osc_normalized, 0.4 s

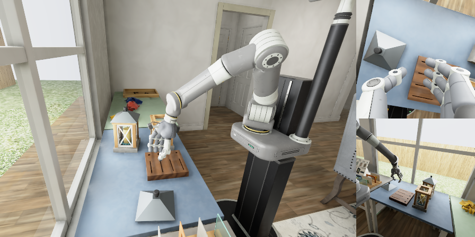R 580 -77 186, 28 -3 -96, 10 -99 6, 44, tips 0 -35 176, 30 32 178, 0 32 178, -30 32 178. Base. Camera 771 648 665, -34 -87 -36, -94 34 6

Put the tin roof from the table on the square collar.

[0.159, 0.558, -0.176, -0.008, -0.004, 0.379, 0.42, 0.000, 0.000, 0.000, 0.000, 0.000, 0.000, 0.000, 0.000, 0.000, 0.000, 0.000, 0.000, 0.000, 0.000, 0.000]
